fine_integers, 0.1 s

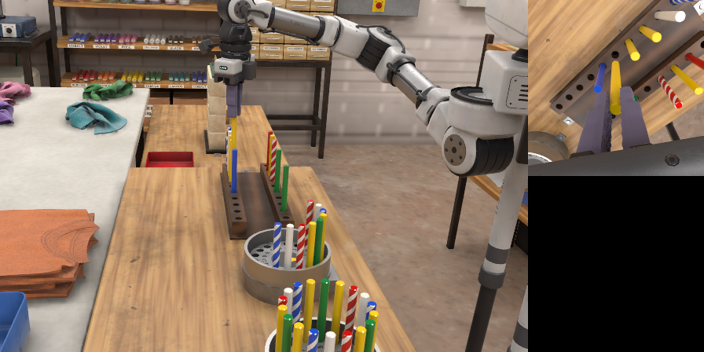R 749 -86 219, 0 -1 -100, -20 -98 1, 11. Base. Camera 463 1104 555, 16 -91 -37, -98 -19 4
74941,-8640,21920,31144,-3095,4,1051,0,0,0

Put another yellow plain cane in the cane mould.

74447,-8024,27105,31141,-3088,0,0,6,-11,0
